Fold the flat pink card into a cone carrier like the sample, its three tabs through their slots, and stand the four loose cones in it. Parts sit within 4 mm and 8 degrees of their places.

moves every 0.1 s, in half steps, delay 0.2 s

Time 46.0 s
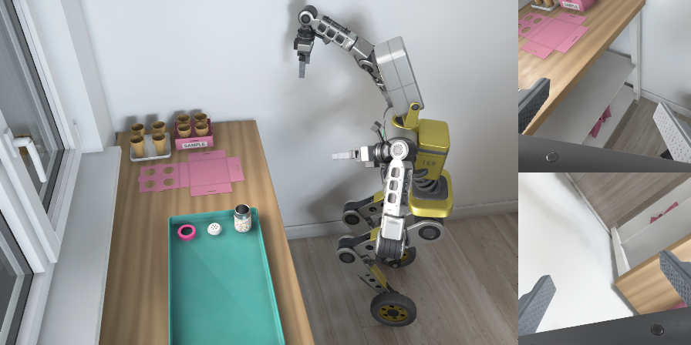C540 R542716661500600500476500403110e603696644 L569737551433552554574538555110e599769483

hold
R500496500 L500496500
R500488500e500488500 L500488500e500488500
R500478500e500474498 L500476500e500478500
R500466500e502462498 L500466500e500468500
R500456500e498458502 L500458500e500458500
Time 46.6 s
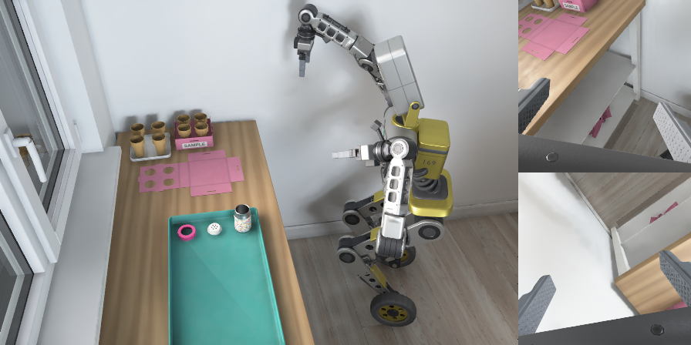C540 R542714661500600500476500403110e603695644 L569735551433552554574538555110e599768483

R500446500e497456509 L500448500e500446498
R500450500e497456509 L500448500e500448498
R500456500e501458504 L500456500e500454500
R500460500e500458502 L500460500e500460500
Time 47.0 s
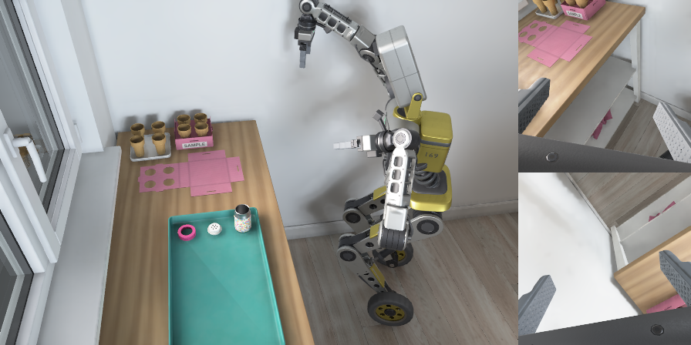C540 R542704661500600500476500403110e603686645 L569725551433552554574538555110e599758483

R500458500e500458500 L500458500e500458500
R500458500e500458500 L500456500e500456500
R500456500e500458500 L500456500e500456500
R500456500e500456500 L500458500e500458500
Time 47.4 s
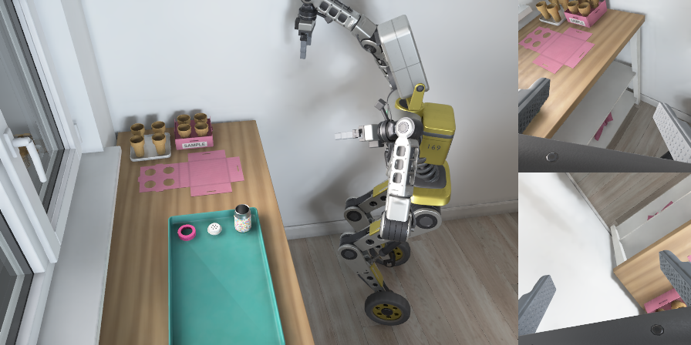C540 R542695661500600500476500403110e603677646 L569715551433552554574538555110e599749483

R500458500e500456500 L500458500e500458500
R500460500e500458500 L500460500e500460500
R500458500e500458500 L500458500e500458500
R500456500e500456500 L500456500e500456500
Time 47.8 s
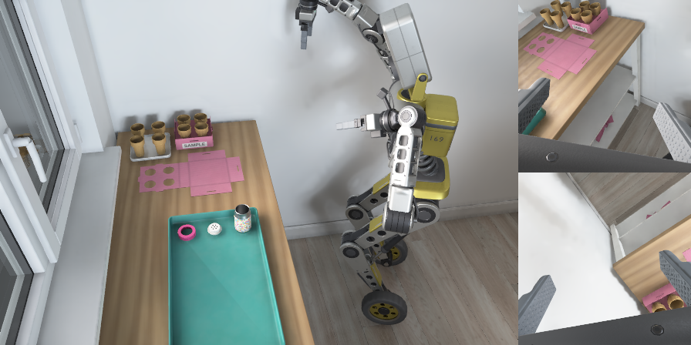C540 R542686661500600500476500403110e603667646 L569706551433552554574538555110e599739483

R500456500e500456500 L500456500e500456500
R500456500e500458500 L500456500e500456500
R500460500e500458498 L500460500e500460500
R500466500e501462492 L500466500e500466502
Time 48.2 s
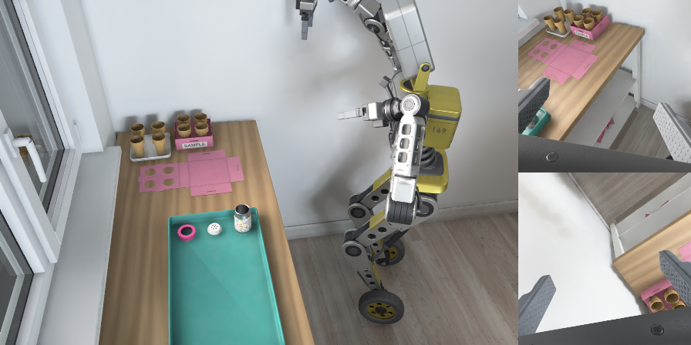C540 R542676661500600500476500403110e603658646 L569697551433552554574538555110e599730483

R500476500e502466488 L500476500e498478502
R500488500e503480493 L500488500
Re500494498
hold
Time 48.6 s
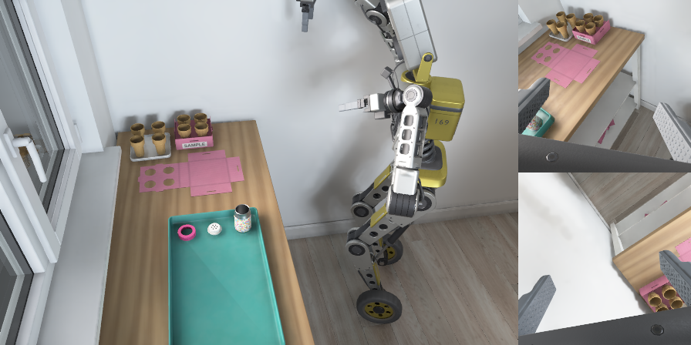C540 R542670661500600500476500403110e603650644 L569690551433552554574538555110e599723483

hold
L497502496508500499500
L495508491519502495500
L491516483533504491500
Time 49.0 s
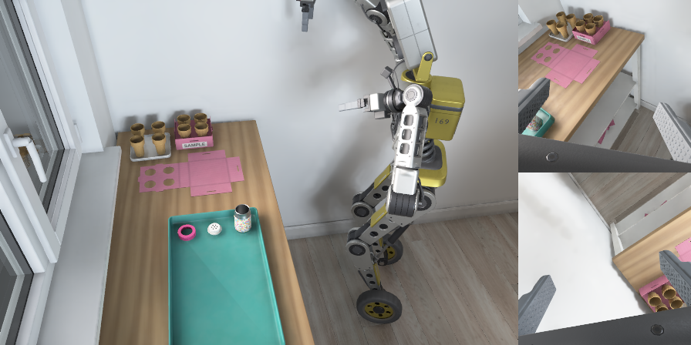C540 R542670661500600500476500403110e603649644 L569690551434551555574537556110e599724484

L490520477543504487500
L488520474548504486500
L486520474548504486500
L484520476548504486500
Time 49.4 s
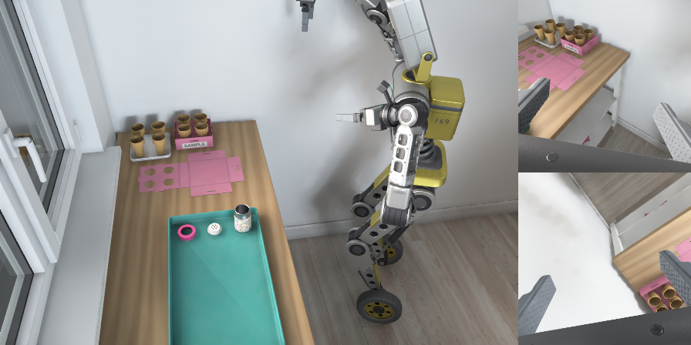C540 R542670661500600500476500403110e603649644 L567694547438540568578517561110e599738489

L481520481548504486500e519580560
L475518486546504487500
L468520491539506488490
L458530503507518493500
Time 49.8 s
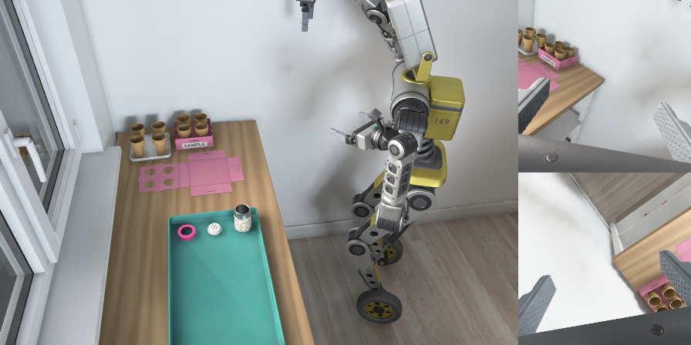C540 R542670661500600500476500403110e603649644 L563699542444515582580483558110e602762504

L447538512475528498489
L437540522462532502500
L428540530460534502491
L425540536460534502500
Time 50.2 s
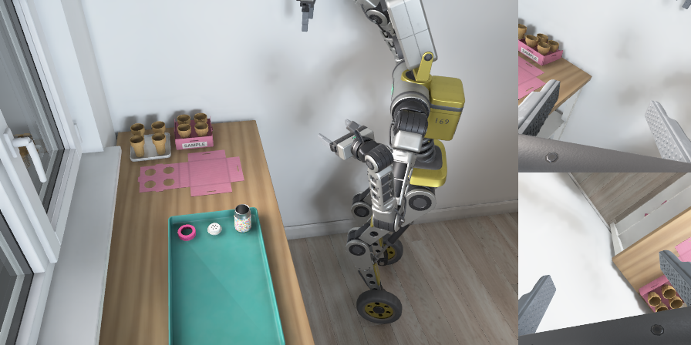C540 R542670661500600500476500403110e603649644 L554705543458521588587482546091e601762506

L425538536460532502491
L430536531462530504500
L435532526466528503500e452418475
L439530524468526503491e446424490
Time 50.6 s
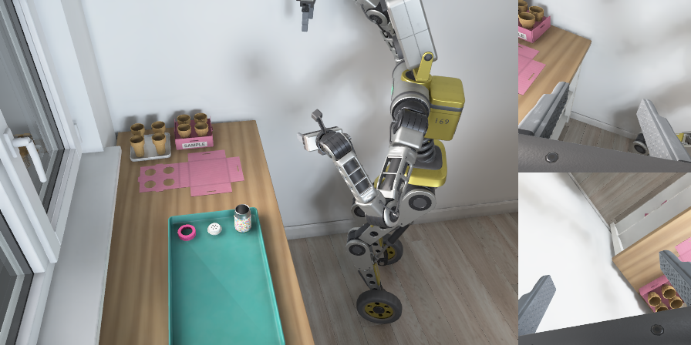C540 R542670661500600500476500403110e603649644 L538714551480546587596494525073e592749497

L441528521468524503500e437438510
L443528521470524503496
L450522518476520502500e437470534
L464516514482514503500e455474525
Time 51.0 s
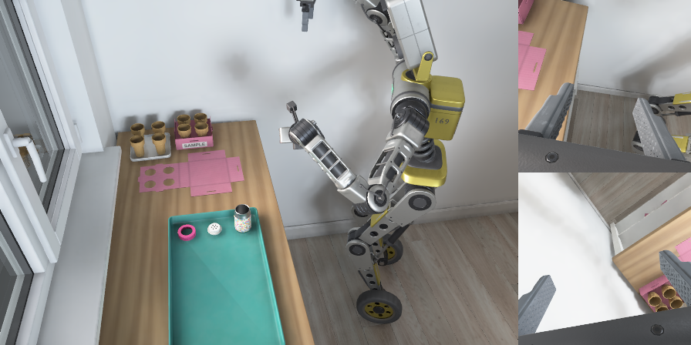C540 R542670661500600500476500403110e603649644 L523721556498567574600499504060e576731497

L481508507488508502500e480482511
Le494492503
hold
hold
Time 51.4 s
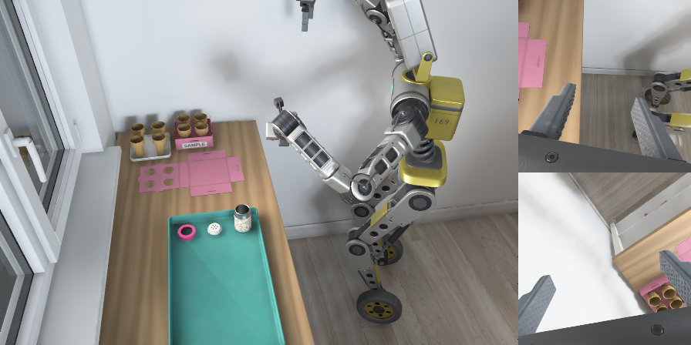C540 R542670661500600500476500403110e603649644 L518724558503573568600500497060e570728500

B500500502
B500500507
B500500515
B500500525
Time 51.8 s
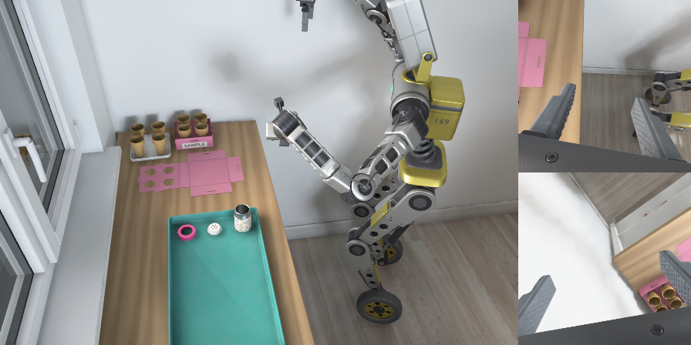C540 R542670661500600500477500403110e603649644 L519724557502573568600500498060e571727500

R498500498 L500500498 B501500534
B501500542
L500500498 B501500549
B501500556
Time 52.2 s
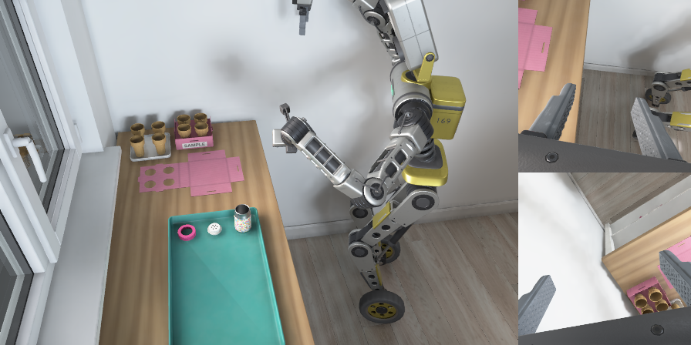C540 R537670652500600500485500401110e600649641 L523724548496573568600500505060e578727495

B501500563
R500500498 B501500568
L502500498 B501500573
B501500577
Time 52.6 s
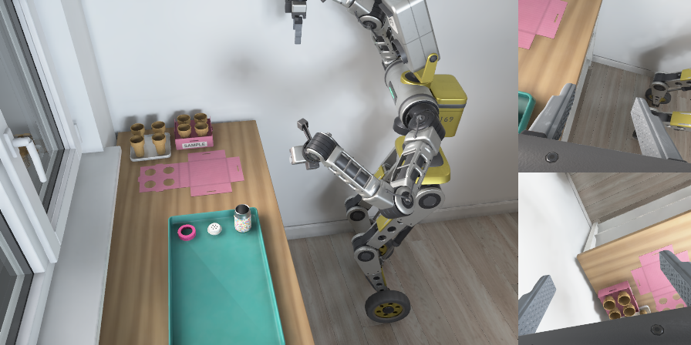C540 R530670633500600500502500400110e594649634 L534724527485573566597500523060e596727486

B501500580
B501500581
L500500500500498500500 B501500582
B501500583
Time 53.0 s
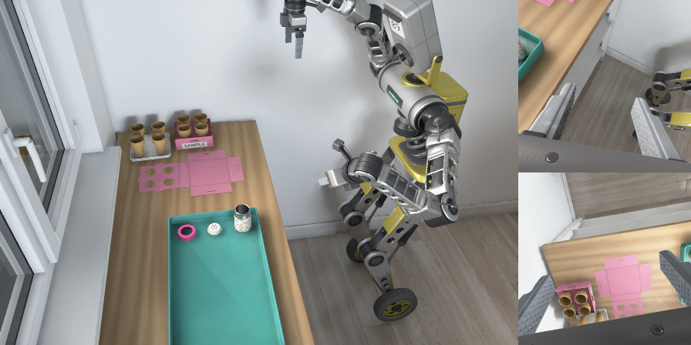C540 R526670602500600500528500404110e588649618 L558724501468573560588500547060e632727477

B502500582
B502500580
B501500577
B501500573
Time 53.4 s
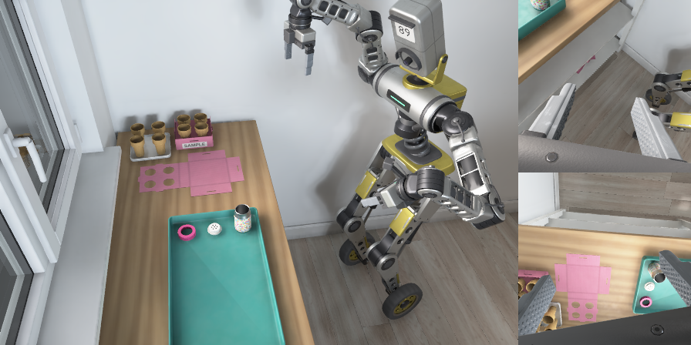C540 R529670577500600500548500412110e586649608 L582724485455573551575500566060e656727477

B501500568
L498500500 B501500562
B501501556
B501501549
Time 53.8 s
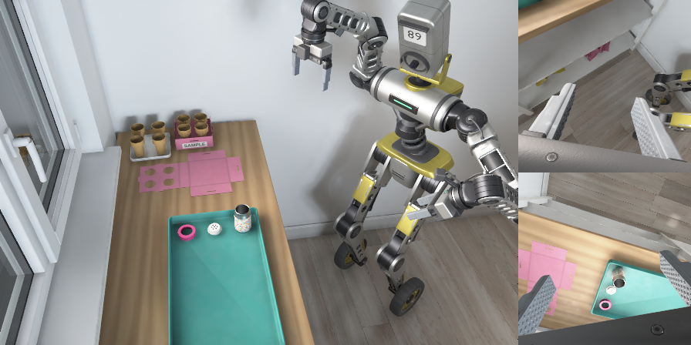C540 R537670553500600500566500425110e586649595 L608724475445573541559500581060e683727483

B501500542
L498500500500502500500 B500500534
R498500502 B500500525
L498500502 B500500516
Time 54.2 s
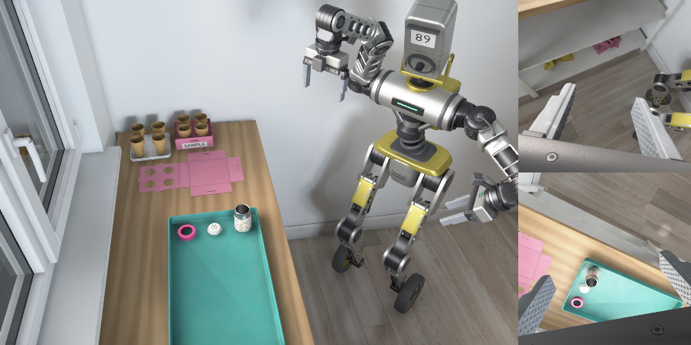C540 R545670538500600500576500435110e588649586 L627724471440573532547500588060e701727490

R498500502 L496500501 B500500507
L496500501
hold
hold
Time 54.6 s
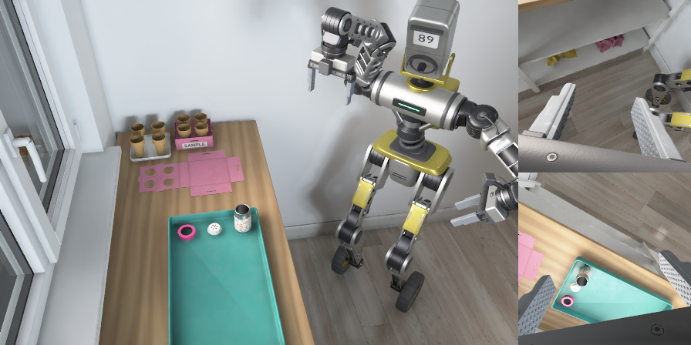C540 R548670535500600500578500438110e589649583 L632724470439573530544500590060e706727494

hold
B502500499
B509500493
B520500485
B532499476
